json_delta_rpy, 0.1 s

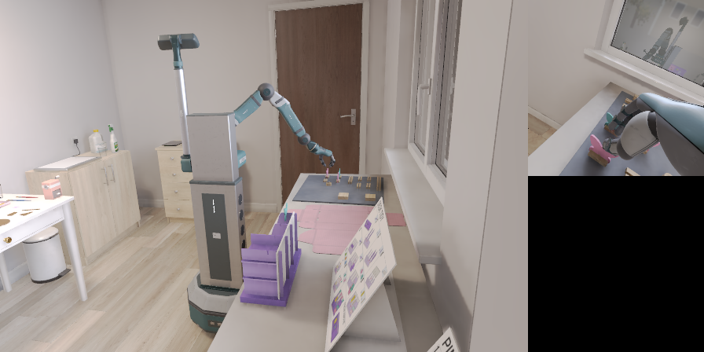R 336 -560 92, 35 -8 -93, 2 -100 9, 17, tips 15 31 124, 21 63 125, 4 63 125. Base. Camera -1871 -804 669, 92 27 -28, 27 -96 -5

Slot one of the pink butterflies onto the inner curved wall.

{"arm": {"position": {"x": -0.1, "y": 0.3, "z": -10.9}}}
